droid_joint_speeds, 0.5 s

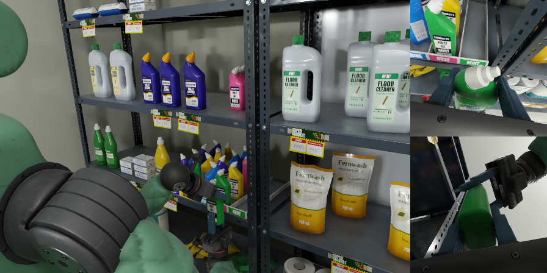R joints 23 28 -49 87 35 96 35, 682 -170 66, 0 1 100, -97 25 0, 36. L joints 32 4 -50 119 -2 -90 34, 693 -173 131, 75 -29 -59, -36 -93 0, 56. Torso joints 694. Base. Camera -236 -583 642, 86 41 -29, 41 -91 -6

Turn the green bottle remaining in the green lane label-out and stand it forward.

[-0.01, -0.03, -0.01, -0.10, -0.02, 0.07, 0.03, 0.50, 0.00, 0.00, 0.00, 0.00, 0.00, 0.00, 0.00, 0.58, 0.000, 0.000, 0.000, 0.000]
